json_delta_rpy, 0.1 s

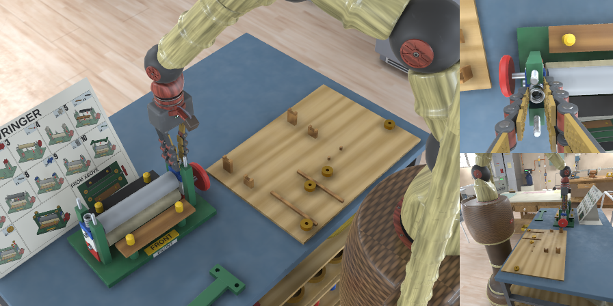R 627 160 1019, 0 0 -100, 6 100 0, 19. Base. Camera -244 782 2110, 52 -47 -71, -70 -71 -4

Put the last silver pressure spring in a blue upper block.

{"arm": {"position": {"x": -0.1, "y": 0.1, "z": -0.4}, "rotation": {"roll": 0.2, "pitch": 0.1, "yaw": -0.1}, "grip": 0.35}}
